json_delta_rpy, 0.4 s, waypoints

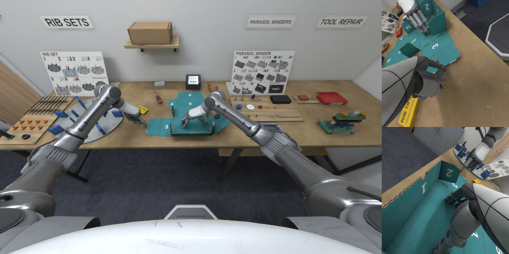R 621 -17 11, 1 3 -100, -1 100 3, 104, tips 9 -11 132, 25 113 135, 6 113 135, -11 113 132. L 627 347 23, -2 21 -98, -10 97 21, 0, tips 27 -85 102, 31 -119 131, 6 -44 71, -11 -41 63. Base. Head 0 52. Camera 126 1 622, 62 0 -78, 0 -100 0

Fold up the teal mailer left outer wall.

{"right": {"position": {"x": -0.9, "y": -0.6, "z": -14.2}, "rotation": {"roll": -0.2, "pitch": 0.8, "yaw": -0.2}, "grip": 0.89, "thumb": {"thumb_x": 1.0, "thumb_y": 5.1, "thumb_z": 1.1}, "index": {"index_x": -0.2, "index_y": 0.2, "index_z": -0.2}, "middle": {"middle_x": -2.1, "middle_y": 0.1, "middle_z": 1.3}, "ring": {"ring_x": -0.1, "ring_y": 0.0, "ring_z": 0.0}}, "left": {"position": {"x": 1.6, "y": -10.7, "z": -6.4}, "rotation": {"roll": 0.5, "pitch": 0.0, "yaw": 0.0}, "thumb": {"thumb_x": 0.2, "thumb_y": -0.3, "thumb_z": 0.4}, "index": {"index_x": -0.1, "index_y": 0.4, "index_z": 0.3}, "middle": {"middle_x": 0.2, "middle_y": 0.2, "middle_z": -1.4}, "ring": {"ring_x": 0.0, "ring_y": 0.0, "ring_z": -0.1}}}
